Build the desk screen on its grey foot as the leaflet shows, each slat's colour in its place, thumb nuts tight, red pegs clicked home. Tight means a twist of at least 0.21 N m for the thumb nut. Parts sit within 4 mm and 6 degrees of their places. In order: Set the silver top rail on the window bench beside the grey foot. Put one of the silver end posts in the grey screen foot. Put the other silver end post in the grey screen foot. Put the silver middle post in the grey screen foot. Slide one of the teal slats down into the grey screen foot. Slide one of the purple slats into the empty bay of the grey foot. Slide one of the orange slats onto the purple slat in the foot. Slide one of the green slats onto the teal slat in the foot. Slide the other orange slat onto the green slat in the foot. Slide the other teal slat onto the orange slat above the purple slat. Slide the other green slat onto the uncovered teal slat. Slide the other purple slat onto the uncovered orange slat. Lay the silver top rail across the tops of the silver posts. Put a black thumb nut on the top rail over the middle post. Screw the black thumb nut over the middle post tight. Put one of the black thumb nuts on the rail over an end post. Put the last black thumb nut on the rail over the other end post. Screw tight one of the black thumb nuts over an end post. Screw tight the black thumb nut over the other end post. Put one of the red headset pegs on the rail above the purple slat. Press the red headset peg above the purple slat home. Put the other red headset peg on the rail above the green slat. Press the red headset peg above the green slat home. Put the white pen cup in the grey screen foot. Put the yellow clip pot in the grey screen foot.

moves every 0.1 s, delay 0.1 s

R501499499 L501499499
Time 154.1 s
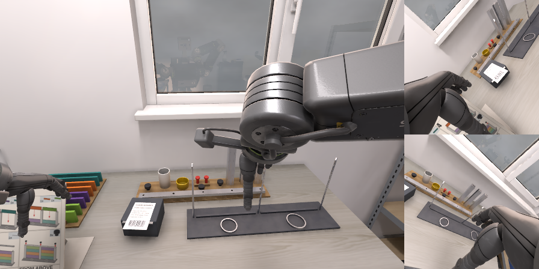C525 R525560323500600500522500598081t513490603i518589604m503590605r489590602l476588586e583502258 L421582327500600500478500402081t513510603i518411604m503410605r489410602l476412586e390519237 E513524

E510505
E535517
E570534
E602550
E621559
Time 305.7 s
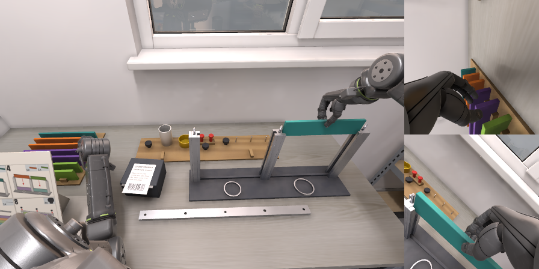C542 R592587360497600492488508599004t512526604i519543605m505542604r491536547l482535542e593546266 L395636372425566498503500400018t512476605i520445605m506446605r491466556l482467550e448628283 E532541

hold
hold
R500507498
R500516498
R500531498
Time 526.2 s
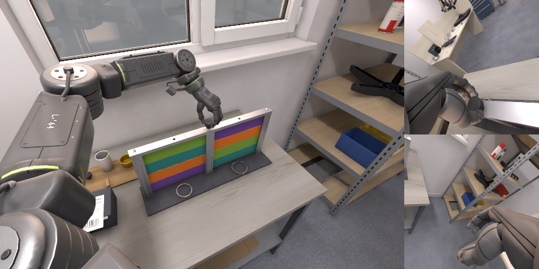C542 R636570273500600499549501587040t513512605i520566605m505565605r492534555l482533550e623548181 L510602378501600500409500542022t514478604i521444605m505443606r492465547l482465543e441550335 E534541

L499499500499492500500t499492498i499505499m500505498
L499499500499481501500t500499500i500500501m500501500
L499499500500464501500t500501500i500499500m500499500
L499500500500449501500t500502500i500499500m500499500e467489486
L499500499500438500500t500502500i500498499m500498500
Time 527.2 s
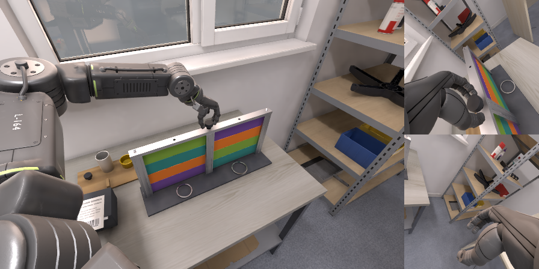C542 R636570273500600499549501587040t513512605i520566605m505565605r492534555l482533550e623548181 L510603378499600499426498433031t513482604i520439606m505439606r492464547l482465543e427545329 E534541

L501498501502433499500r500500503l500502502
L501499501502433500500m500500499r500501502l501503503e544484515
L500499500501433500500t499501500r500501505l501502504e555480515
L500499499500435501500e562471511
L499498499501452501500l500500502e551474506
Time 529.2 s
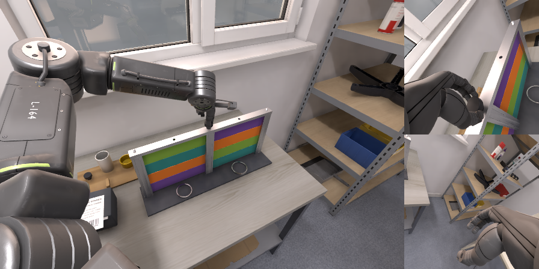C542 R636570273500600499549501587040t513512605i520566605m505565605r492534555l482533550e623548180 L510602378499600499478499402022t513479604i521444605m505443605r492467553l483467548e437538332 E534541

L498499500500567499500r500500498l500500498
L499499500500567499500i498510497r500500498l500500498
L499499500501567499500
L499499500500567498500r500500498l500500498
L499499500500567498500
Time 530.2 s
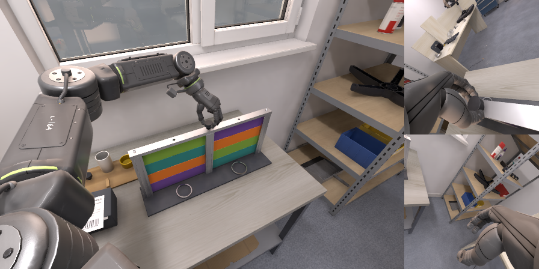C542 R636571273500600499549501587040t513512605i520566605m505565605r492534555l482533550e623548181 L510603378501600501408500540022t515478604i521444605m505444605r492466548l482466544e439551335 E534541

Lr499499499l500499499
hold
L500499499499499500500t498488497i499508498m500506498
L499499500499492500500t499495499i499503499m500502499r501500500
L499499500500483501500t500501500i500499500m500499500r501501501l500501501
L499500500500466501500t500501500m500499500e476492491
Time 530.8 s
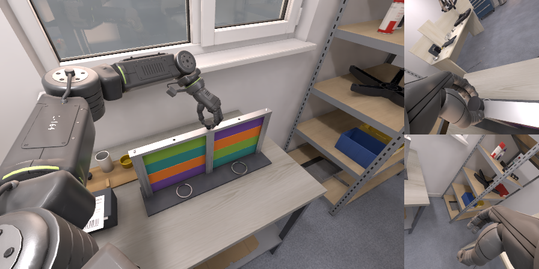C542 R636570273500600499549501587040t513512605i520566605m505565605r492534555l482533550e623548181 L510603378501600500409501541023t514479604i521444605m506443605r492465548l482465543e441551335 E534541

L499500499500450501500t500502500i500499500m500499500
L499499499499439500500t500502500i500498500m500498500
L500499498500435499500t500503500i500498500m500497500
L501498497500435498500t500502500i499498500
L501498497501436498500
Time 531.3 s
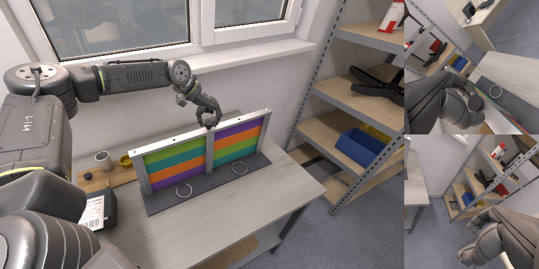C542 R636570273500600499549501587040t513512605i520566605m505565605r492534555l482533550e623548180 L509603379498600500403498474029t514481604i521440606m506440606r492466548l482466544e429547330 E534541

L501498499501436498500m500499500r500500502l500500501
L501498500501435499500t499501500r499499504l501501503
L501498501501433499500r499500504
L500498501501433500500r500501503l501500504e543486515
L500498501501433500500r500501503l500500503e553481515
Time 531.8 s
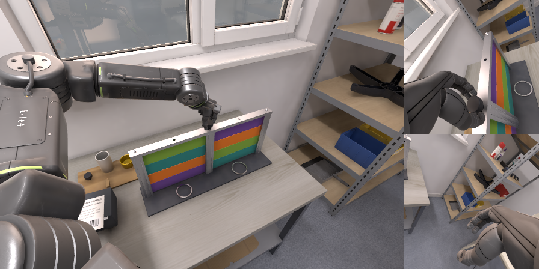C542 R636570273500600499549501587040t513512605i520566605m505565605r492534555l482533550e623548181 L510603378500600499462499407032t514483604i520439606m506438606r492466552l482467546e431543330 E534541

L500499500501434501500r500500502e562472511
L499498499501450501500e552474506
L499498499501470502500r500500501l500500501
Lr500500501
hold
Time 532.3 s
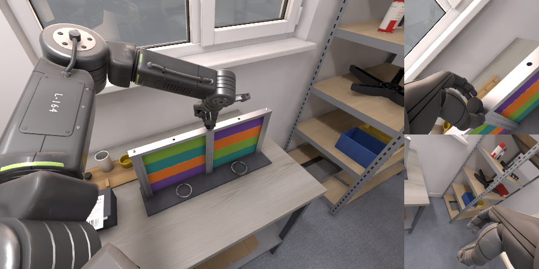C542 R636570273500600499549501587040t513512605i520566605m505565605r492534555l482533550e622548181 L510602378501600500540500409032t513483604i520439606m506438606r492466555l482467549e450533334 E534541

hold
hold
L499500499500502500500t499496501i500506500m500505500
L499499499500505500500m500506500
L499499499500509500500t500495500
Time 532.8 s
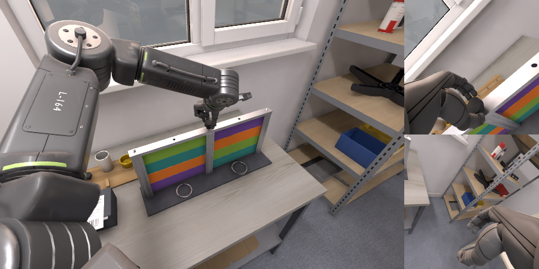C542 R636570273500600499549501587040t513512605i520566605m505565605r492534555l482533550e623548181 L510602378500600500543500410031t513483604i520439606m506439606r492466555l482467550e451533334 E534541

L499499500500514500500t500497499m500502499
L499500500500530500500t501491498i499505499m499504498r500500499l500500499
L499500499499547499500t501484496i499508498m499507497r500500497l501500498e459517494
L498500499500560499500t501481495i499509497m499508497e446526490
L498499499500566499500l501500498
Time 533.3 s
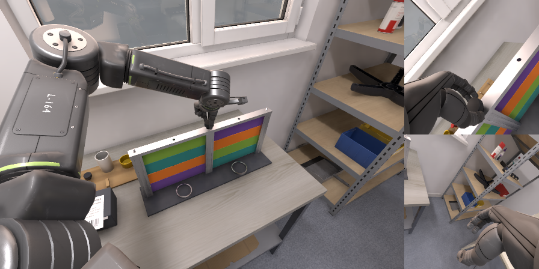C542 R636570273500600499549501587040t513512605i520566605m505565605r492534555l482533550e623548181 L510602378500600499513500401023t514479605i520445606m505443605r492466554l482467549e443535333 E534541

L498499500501567499500t500482494i499510497m500509497r500500498l501500498
L498499500501567499500t499482494r500500498
L498499500501566499500r500500498l500500498
L498499501501565499500e496519501
L498499501500565499500t498483495r500500498l500500498
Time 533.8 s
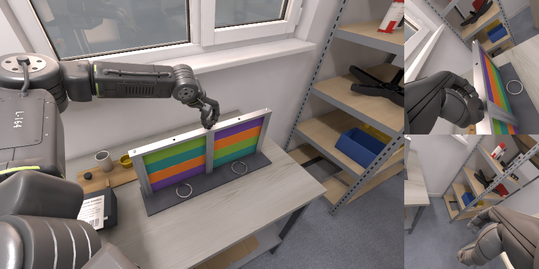C542 R636570273500600499549501587040t513512605i520566605m505565605r492534555l482533550e623548181 L510602378499600499427498432021t514478604i521445605m505443605r492467551l483467546e427544329 E534541

L499499501500566498500
L499499501499568498500
L499499501499566498500t497485496i498509498m500508498r500499498l500499499e545511519
L500499501499549498500t496486496
Lt496487497m500507498
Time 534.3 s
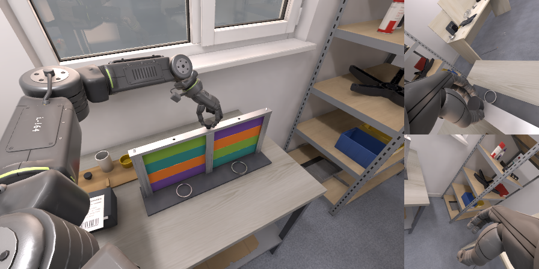C542 R636570273500600499549500587040t513512605i520566605m505565605r492534555l482533550e623548181 L510602378499600500402499519022t515478604i521444606m505443605r492467549l482467544e436551334 E534541

L500499500500510499500t496489497i498508498m501506498r499499499l500499499
Lt495491497i498506498m501505498
Lt495493498i498505498m500504499r499499500
Lt496494498m500503499r500499500
L500499501500496500500t498496499i499503499m500502499
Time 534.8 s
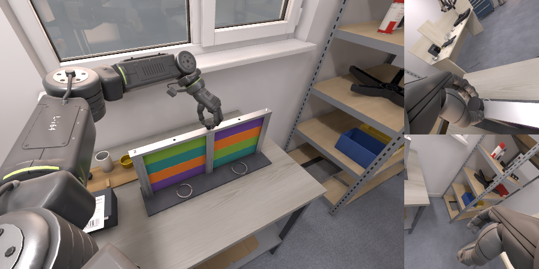C542 R636571273500600499549500587040t513512605i520566605m505565605r492534555l482533550e623549181 L510603378500600500409500542023t514479604i521444606m506443605r491465547l482465543e441552336 E534541

L500499501500488500500t500499500i500501500m500501500r500501500
L500499501500475500500t501500500i500499500m500499500r500501500e481495493
L499500501500458500500t500501500i500499500m500498500
L499500500499444500500t500502500i500498500m500498500e465487484
L499499498500436499500t500503500i500498500m500497500
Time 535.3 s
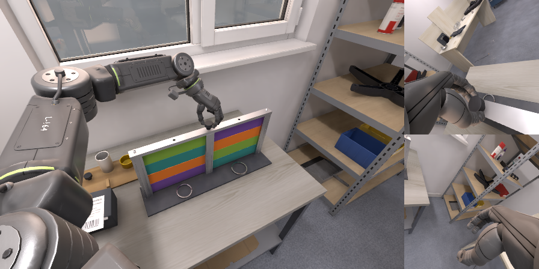C542 R636571273500600499549501587040t513512605i520566605m505565605r492534555l482533550e623549180 L510603379499600501402499520026t514481605i521442606m506442605r492466547l482465543e436551333 E534541

L499498497500435499500t500503500i500497500m500497500
L500498497500436498500i500497500
L501498498500436498500i500497500r500500501l500500501
L501499500501435499500t499500500i499499500r500501502l501502502
L501498501501434500500r500501505l500501504
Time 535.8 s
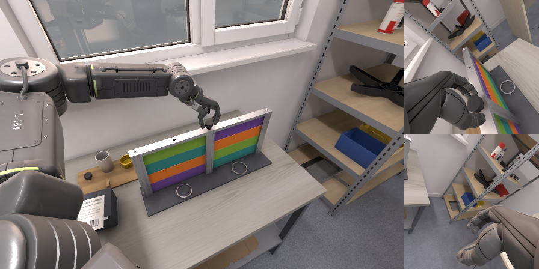C542 R636570273500600499549501587040t513512605i520566605m505565605r492534555l482533550e623548181 L510603378499600499425499434033t514484605i521438606m506438605r492466548l482465543e427544329 E534541

L500498501501433500500r500500503l500501503
L500498500501433500500r500500502e546486515
L500499500501433500500r500499503l500500503e557479514
L500499500501441501500r500500504e559472509
L499498500501460501500r500499503
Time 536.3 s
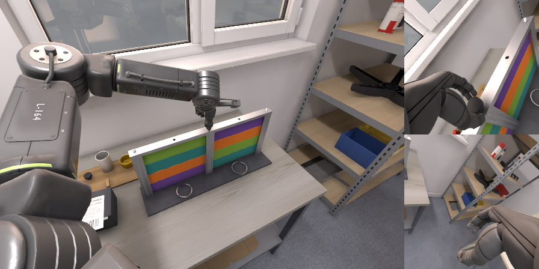C542 R636570273500600499549501587040t513512605i520566605m505565605r492534555l482533550e623548181 L510603378501600499509499400033t513483605i520438606m506438605r492466552l482467547e441539333 E534541

Li500501500r500500502
L498499499500493501500l501500501
hold
hold
hold
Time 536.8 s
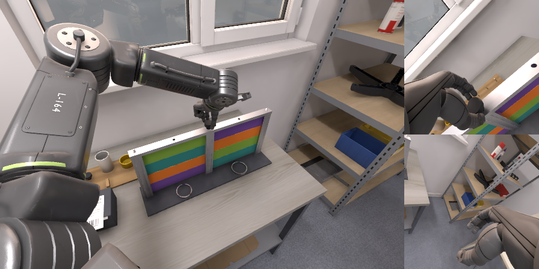C542 R636570273500600499549501587040t513512605i520566605m505565605r492534555l482533550e623548180 L510602378500600500543500410033t513483605i520438606m506438605r492466556l482467550e451534334 E534541

hold
L499499499500502500500t500495500i500506500m499505500
L499499499500505500500
L499499499500509500500t500495500m500506500e495497498
L499499499500514500500t500498499i500502499m500501499
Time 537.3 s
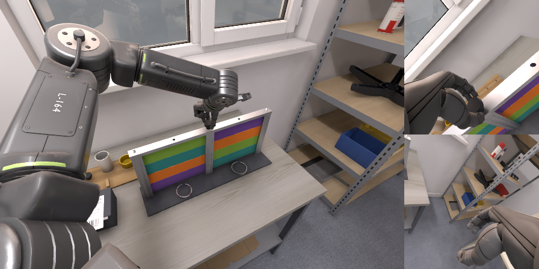C542 R636570273500600499549501587040t513512605i520566605m505565605r492534555l482533550e623548180 L510602378500600500541500409026t513481605i520443606m505441606r492466556l482467550e450534334 E534541

L499500499500530500500t500492498i499505498m500503498r500500499l500500499
L499500499500546500500t500485496i499508498m500506497r500500497l500500498
L498500499500559499500t500483495i499509497m500508497e448527491
L498499499500565499500t500483495l500500498
L497499500500566499500i499509498m500508498r500500498l501500498
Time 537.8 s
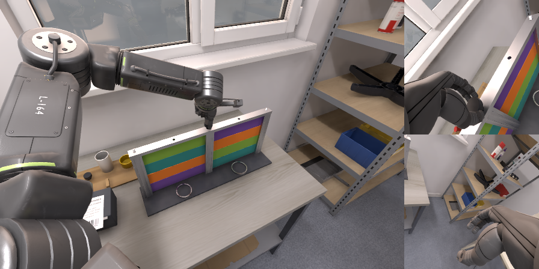C542 R636570273500600499549501587040t513512605i520566605m505565605r492534555l482533550e623548181 L510602378500600499496499400022t514479604i520445605m505443605r492466553l482467548e439536332 E534541

L498499500501567499500r500500498
L498499500501566499500r500500498l500500498
L498499501501566499500e494520500
L498499501501566498500r500500498l500500498
L498500501500566498500
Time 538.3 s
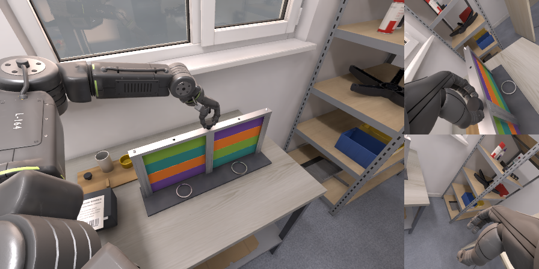C542 R636570273500600499549501587040t513512605i520566605m505565605r492534555l482533550e623548181 L510603378498600499416498446022t514478604i520445606m505443605r492466551l482467546e427545329 E534541

L499500501499567498500
L499500501499564498500t497484495i498510497r500499498l500499499e544508518
L500499501499546498500
L500499501500525498500
hold
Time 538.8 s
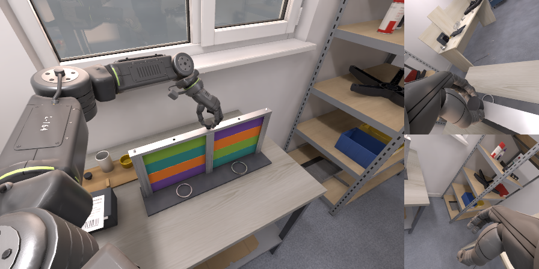C542 R636570273500600499549501587040t513512605i520566605m505565605r492534555l482533550e623548181 L510603378500600500405500532022t515478604i520444606m506443605r492466548l482466544e439551335 E534541

L499499500500502500500r499499499l500499499
hold
hold
L500499501500492500500t498492498i499505499m500504499
L500499501500481500500t501500500i500500501m500501500r501501501l500501501
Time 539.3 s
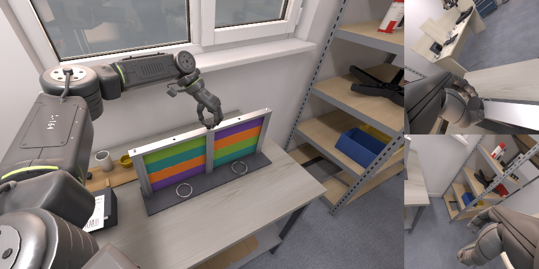C542 R636570273500600499549501587040t513512605i520566605m505565605r492534555l482533550e623548181 L510602378500600500408500539022t515478604i520444606m506443605r491465547l482465543e440551335 E534541

L500499501500464500500t500501500i500499500m500499500
L499500501500449501500t500501500i500498500m500498500e468490486
L499499499500439500500t499502500i500498499m500497500
L499499498500436499500t500502500i500498500m500497500
L500498497500435498500t500503500i499498500m500497500
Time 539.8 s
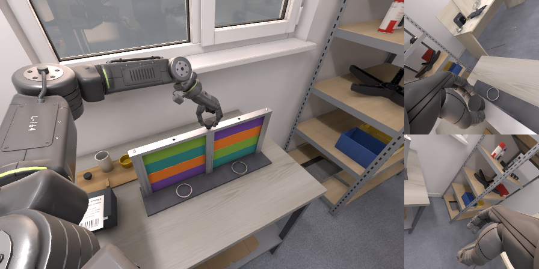C542 R636570273500600499549501587040t513512605i520566605m505565605r492534555l482533550e623548180 L510603379498600500401498488027t515481604i520441606m506441605r492466548l482466544e431548331 E534541

L501498497500435498500t500501500i499498500
L501498499501435499500t499501500i500498499r500500501l500500501
L501498500501434499500r499500503l500500503
L501498501502434500500t498500500l500501502
L500498500501433500500r500501505l501502503e543487515
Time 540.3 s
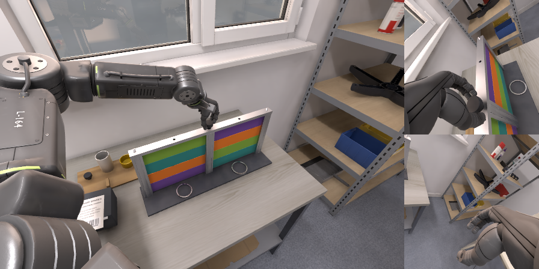C542 R636570273500600499549501587040t513512605i520566605m505565605r492534555l482533550e623548181 L510603378500600499450498413032t514483604i520438605m506438605r492466549l482466545e429543330 E534541

L500498500501434501500l501501503e554482515
L499499499501437501500r500500504l501501502e561471510
L499499499501455501500i500501500r500500502
L499498499501475501500l500500501e530482501
hold
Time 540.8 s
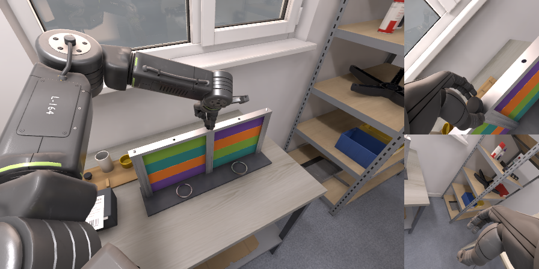C542 R636570273500600499549501587040t513512605i520566605m505565605r492534555l482533550e623548181 L510603378501600500536499407032t513483604i520438605m506438605r492466555l482468548e448535334 E534541

hold
Ll500500501
hold
Lt500496500i500504500m499506500
L499499500500503500500
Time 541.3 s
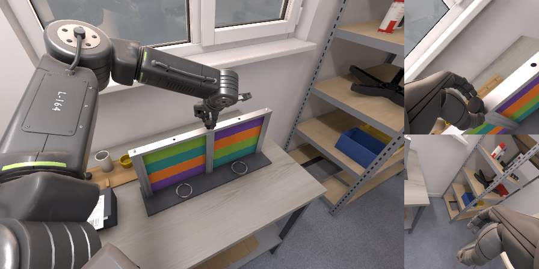C542 R636570273500600499549501587040t513512605i520566605m505565605r492534555l482533550e623548181 L510602378500600500543500410032t513483604i520439605m506438605r492467555l482468550e451533334 E534541

L499499499500506500500t500496500i500504500
L499499499500510500500t500496500i500503500m500501499
L499500499500521500500i499501500m500503499
L499500500500538500500t500492498i499503499m500506498r500500498l500499498
L499500499500553500500t500489497i499504499m500507498l501500498e452520492
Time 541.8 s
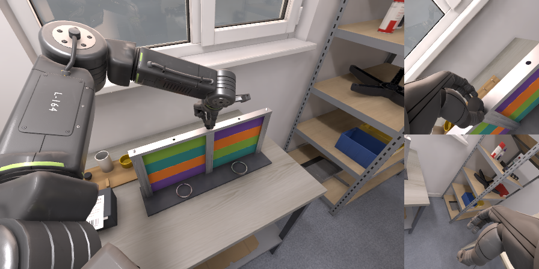C542 R636570273500600499549501587040t513512605i520566605m505565605r492534555l482533550e623548180 L510602378500600500533500406025t514480605i520443605m505442605r492467555l482468550e448533334 E534541

L498500499500561500500t500488497i500505499r500500497e448528490
L498500499500564499500t499487496m500507497l501500498
L498500500500565499500t499485496i499506498m500508497r500500498e463526489
L498500500500565499500i499506498m500509497r500500498l500500498
L498500500501564499500r500500498l500500498
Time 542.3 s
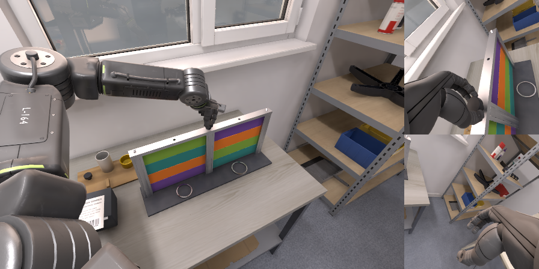C542 R636570273500600499549501587040t513512605i520566605m505565605r492534555l482533550e623548181 L510603378499600499452498412022t514478604i520444605m505443605r492467552l483467547e430542330 E534541

L499499501501564499500r500500498
L499499501500564498500
L499499501500565498500r500499498l500499498
L500500501499565498500
L500499500499555498500
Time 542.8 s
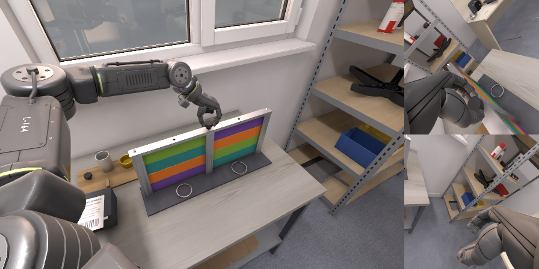C542 R636570273500600499549500587040t513512605i520566605m505565605r492534555l482533550e623548181 L510602378498600500401498485022t515478604i520443605m505443605r492467550l482467545e430549331 E534541

L500499500499535498500t496485495r499499499l500499499
hold
hold
hold
Lr500499499l500499500
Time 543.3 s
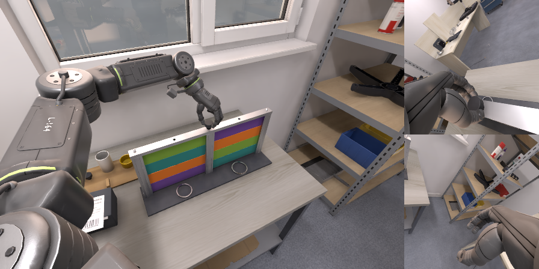C542 R636570273500600499549501587040t513512605i520566605m505565605r492534555l482533550e623548181 L510602378500600500406500534022t515478604i520443605m505443605r491465548l482466543e439552335 E534541

L501499500500498500500t497489497i499505499m500507498
L501499500500491500500t499496499i500502499m500502499l501500500e496494498
L500499500500481500500t500501500i500499500m500499500r500501501l500501500
L500500500500465500500t500501500i500498500m500498500
L500500500499451500500t500501500i500498500m500498500
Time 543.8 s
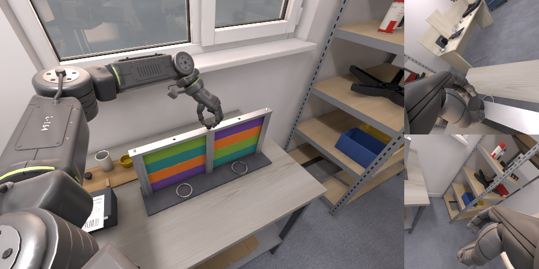C542 R636570273500600499549501587040t513512605i520566605m505565605r492534555l482533550e623548181 L510602378500600500404500526024t515479604i520443605m505442605r492465547l482465543e437550334 E534541

L499499499500441500500t500502500i500498500m500497500
L499498498500437499500i500498500
L500498497500437499500e490483493
L501498498500436498500
L501499499501436499500t499501500m500499500r500500502l500500502
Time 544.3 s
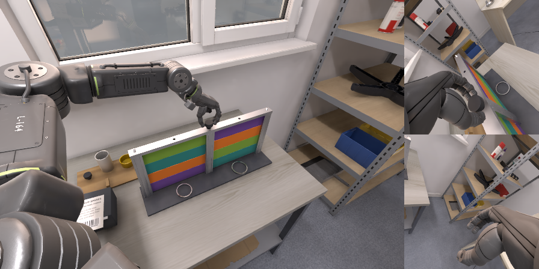C542 R636570273500600499549501587040t513512605i520566605m505565605r492534555l482533550e623548181 L510602378499600499414499449030t515482604i520439605m505439605r492466548l481466543e427546329 E534541

L501499500501435499500r500502503l501501503
L500499501501435500500t498501500r500501505l501502503e534488513
L500498501501435500500r500500503l501501504
L500499500501436501500i500499501r500500502e553477513
L499499499501439501500r500500502e560470509
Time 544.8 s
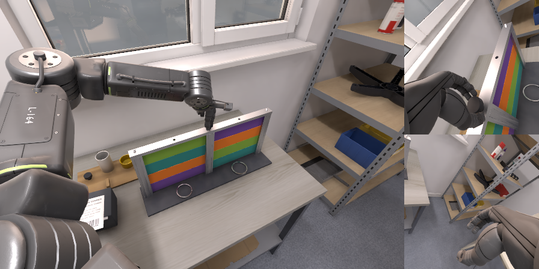C542 R636570273500600499549501587040t513512605i520566605m505565605r492534555l482533550e623548181 L510603378501600499488499401031t513482604i520439605m505438605r492467552l482467547e436541332 E534541

L499499499501456501500l500500502
L498497500501475501500
Lr500499501
hold
hold
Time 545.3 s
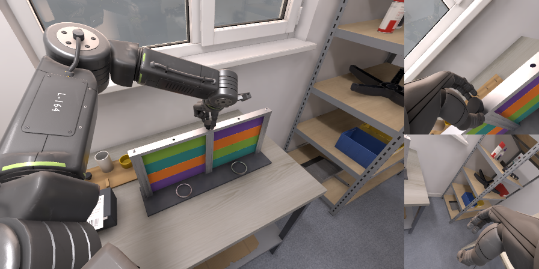C542 R636570273500600499549501587040t513512605i520566605m505565605r492534555l482533550e622548181 L510602378501600500544500410032t513483604i520438606m505438605r492467555l482467550e450534334 E534541

Lr500500501
L500500499500501500500t500496501i500506500m500505500
L500500499500503500500
L499500499500507500500t500495500i500506500m500505500
L498500499500510500500t500497499i499502499m500501499
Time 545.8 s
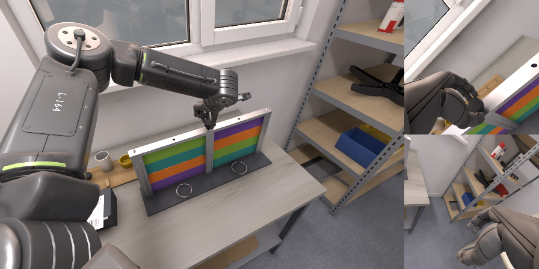C542 R636570273500600499549501587040t513512605i520566605m505565605r492534555l482533550e623548181 L510602378500600500543500410027t513481605i520442606m505441606r492466556l482467550e451534334 E534541

L498500500500521500500t500491497i499504498m500503498r500500498l500500499e485499497
L499500499500538500500t500485495i499507497m500506497l500500498
L499500499500553500500t500484496i499507498r500500497l501500498e454518492
L498499499500562500500t500483495i499507498m500506498l501499498e448529490
L498499500500565500500m500507498r500500498l501499498e452534489
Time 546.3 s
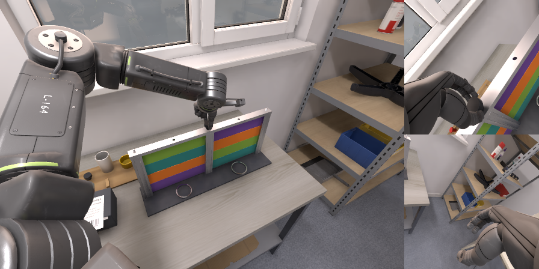C542 R636571273500600499549501587040t513512605i520566605m505565605r492534555l482533550e622548181 L510603378500600499506499400023t513479604i520444605m505443604r492466554l482467548e441535333 E534541

L498499500501566499500r500500498
L498499500501566499500r500500498l500500498
L498499501501565499500
L498499501500565499500t499485496i499508498r500500498l500500498
L499499501500565498500
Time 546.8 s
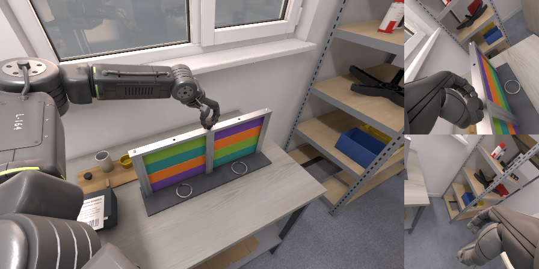C542 R636570273500600499549501587040t513512605i520566605m505565605r492534555l482533550e623548181 L510603378498600499423498436022t514478604i520444605m505442605r492466551l482466545e427546329 E534541

L499499501500566498500
L499499501500566498500r500499498l500499499
L500499501500555498500
L500499500499535498500
hold
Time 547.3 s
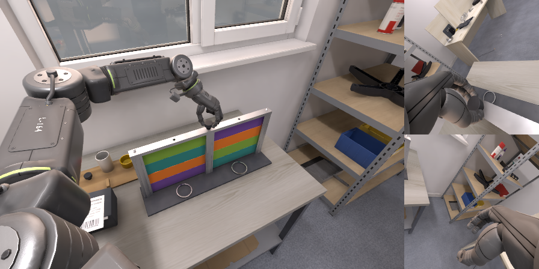C542 R636570273500600499549500587040t513512605i520566605m505565605r492534555l482533550e623548181 L510603378499600500402499522022t514478604i520443605m505442605r492466548l482466544e436551334 E534541

hold
Lt497485496r499499499l500499499
L500499500
L500499500500498500500t497489497i499506499m500506498
L500499500500491500500t499496499i500502499m500502499r501500500l500501500e495496498
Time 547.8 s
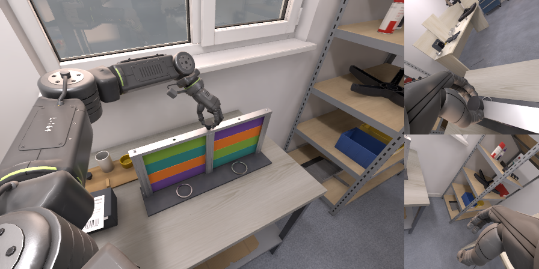C542 R636570273500600499549501587040t513512605i520566605m505565605r492534555l482533550e623548181 L510603378500600500406500535022t514478604i520443605m505443605r491465547l482465543e439552335 E534541

L500499500500482500500t501500500i500499500m500499500r501501501l500501501
L500499501500465500500t501501500i500498500m500499500
L499500500500451500500t501502500i500498500m500498500
L499499499500441500500t500502500i500498500m500497500e470486485
L499499497501437499500t500502500i500498500m500498500
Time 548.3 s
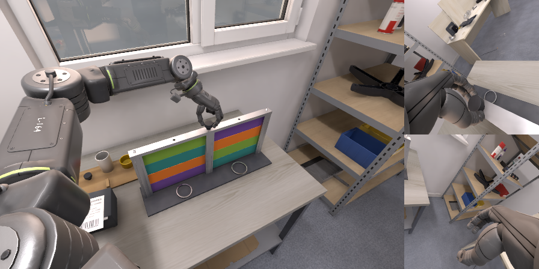C542 R636571273500600499549501587040t513512605i520566605m505565605r492534555l482533550e623548180 L510603378499600500400499502027t514480604i521441605m505441605r492466548l482465544e432550332 E534541

L501498497501436499500
L501498498501436498500
L501498499501436498500t500501500r500500501l500500501e512488504
L501498501501435499500t499501500i499500500m500499500r500500503l501501503
L500498501501435499500l500501502e535486513
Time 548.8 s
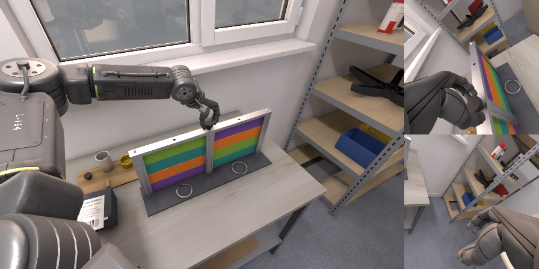C542 R636570273500600499549501587040t513512605i520566605m505565605r492534555l482533550e623548181 L510603378499600499436499423030t514482604i521439605m506439605r492466548l482465544e428545329 E534541

L500499501501435500500r499501505l501502503
L500499499501435501500i500499500l501502503e554479514
L500499499500438501500r500500504e560473510
L499499499501455501500t499500500r500500502e548475505
hold
